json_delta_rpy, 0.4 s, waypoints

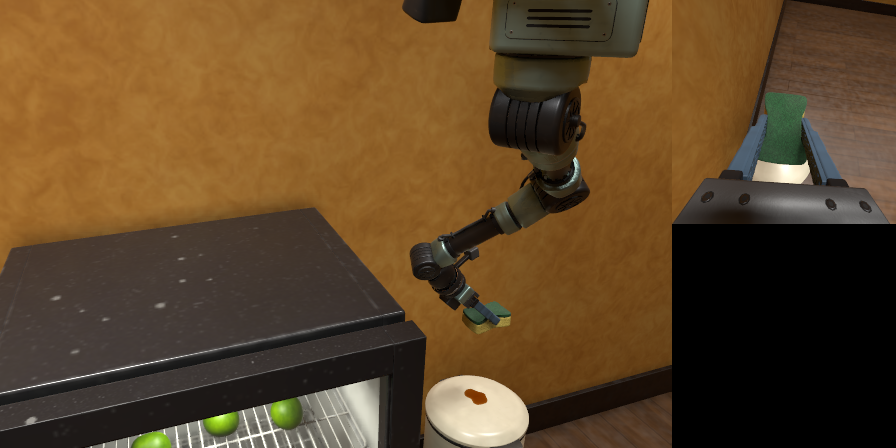R 146 -357 633, -47 -54 -70, -75 66 0, 45. Camera -25 777 1330, 40 -83 -40, -90 -43 -1

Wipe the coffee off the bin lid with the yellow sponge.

{"arm": {"position": {"x": -0.4, "y": 0.4, "z": -0.9}, "grip": 0.54}}
